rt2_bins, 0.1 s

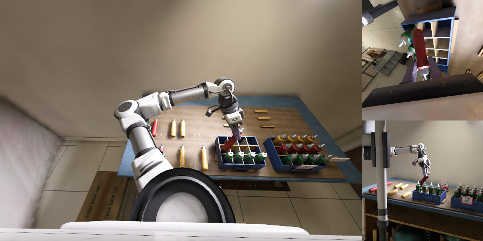R 539 -238 970, -44 -38 -81, 89 -6 -46, 29. Base. Camera 245 1 1451, 61 1 -79, 2 -100 0

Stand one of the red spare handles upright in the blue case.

0 125 112 131 107 119 107 217 128 128 128
